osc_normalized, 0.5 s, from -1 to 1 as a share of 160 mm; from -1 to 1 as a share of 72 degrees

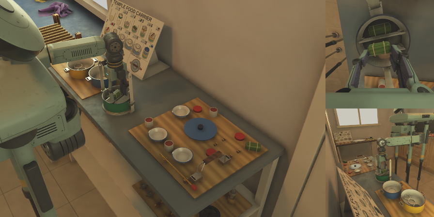R 584 300 860, 0 0 -100, 99 13 0, 55. Base. Camera 36 -776 1742, 46 63 -63, 80 -59 0

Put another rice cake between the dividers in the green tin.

[0.000, 0.001, -0.088, -0.010, -0.002, 0.000, 0.09, 0.000, 0.000, 0.000]
